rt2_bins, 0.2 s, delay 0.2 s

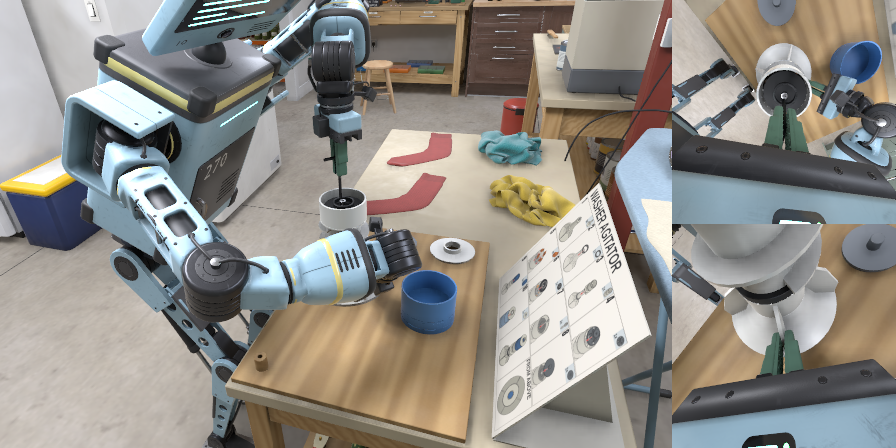R 472 -126 820, -46 48 -75, 72 69 0, 5. L 415 -70 1055, 1 0 -100, 70 -71 1, 5. Camera 698 -890 1443, -29 81 -51, 95 31 -5

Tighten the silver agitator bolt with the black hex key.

0 128 128 128 128 128 128 255 128 127 125 128 128 128 255
